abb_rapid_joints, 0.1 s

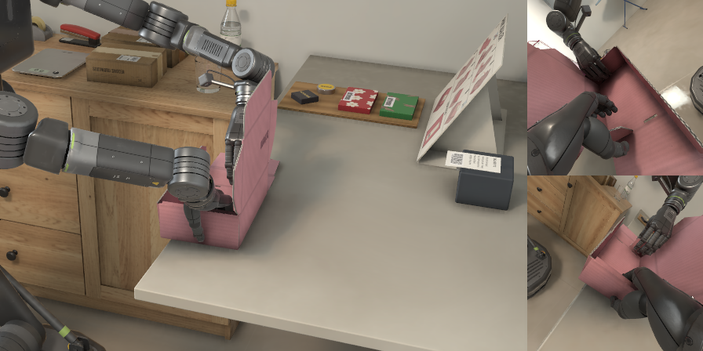R joints 71 26 -90 54 120 -60 -79, 540 -115 861, 0 2 -100, -5 100 2, 3, tips 16 51 120, 20 69 124, 4 70 124, -12 70 121, -27 72 109. L joints 60 30 -64 68 92 -65 -62, 540 121 890, 7 0 -100, -8 100 0, 61, tips 15 -10 124, 21 -86 126, 4 -87 125, -12 -90 122, -27 -92 108. Torso joints 363. Base. Camera 997 -1363 1680, -23 86 -46, 96 28 4
T_ROB_R: MoveAbsJ [71.0,26.1,-89.7,54.4,119.8,-60.2,-79.2], vmax, fine, tool0;
T_ROB_R: g_MoveTo 3.4;
T_ROB_R: Set_thumb [16.2,51.2,119.9];
T_ROB_R: Set_index [20.5,69.2,124.3];
T_ROB_R: Set_middle [4.4,70.0,123.7];
T_ROB_R: Set_ring [-11.9,69.9,121.0];
T_ROB_R: Set_little [-27.1,71.9,109.2];
T_ROB_L: MoveAbsJ [59.6,30.2,-63.7,68.3,92.2,-64.8,-61.6], vmax, fine, tool0;
T_ROB_L: g_MoveTo 61.2;
T_ROB_L: Set_thumb [15.3,-10.4,124.5];
T_ROB_L: Set_index [20.7,-85.6,125.5];
T_ROB_L: Set_middle [4.1,-87.4,125.0];
T_ROB_L: Set_ring [-12.2,-90.0,121.6];
T_ROB_L: Set_little [-27.5,-91.6,108.4];
Set_torso [362.6];
Set_base [0.0,0.0,0.0];

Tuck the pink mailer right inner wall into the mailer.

T_ROB_R: MoveAbsJ [70.7,25.7,-89.9,54.1,119.5,-59.8,-79.1], vmax, fine, tool0;
T_ROB_R: g_MoveTo 0.0;
T_ROB_R: Set_thumb [19.0,75.0,105.0];
T_ROB_R: Set_index [20.1,53.0,119.3];
T_ROB_R: Set_middle [4.0,64.1,122.2];
T_ROB_R: Set_ring [-12.2,65.5,120.0];
T_ROB_R: Set_little [-27.1,72.3,109.2];
T_ROB_L: MoveAbsJ [62.1,33.9,-63.8,76.6,91.2,-64.0,-50.3], vmax, fine, tool0;
T_ROB_L: g_MoveTo 69.8;
T_ROB_L: Set_thumb [15.3,-4.1,123.8];
T_ROB_L: Set_index [21.5,-89.3,125.2];
T_ROB_L: Set_middle [4.1,-89.7,125.0];
T_ROB_L: Set_ring [-12.2,-90.2,121.6];
T_ROB_L: Set_little [-27.4,-91.6,108.6];
